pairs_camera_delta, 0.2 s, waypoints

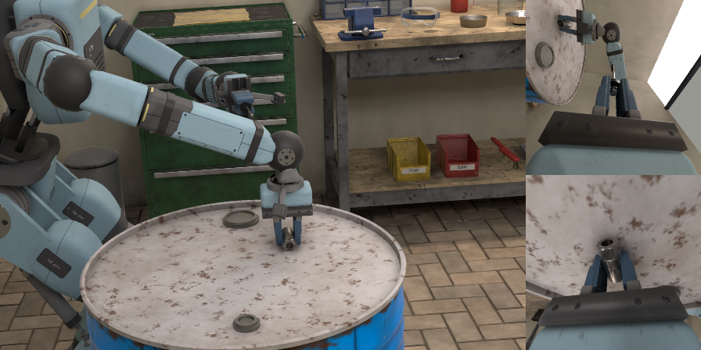R 48 118 1599, 6 94 35, -100 7 -3, 24. L -39 -152 1814, 22 33 -92, -5 -94 -35, 14. Camera 1559, -6 -94 -35

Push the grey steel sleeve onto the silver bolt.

R: position x=+0 y=+0 z=+0 rotation rx=+0.0 ry=-0.3 rz=-0.1 grip=-23 | L: position x=+0 y=+0 z=+0 grip=-13
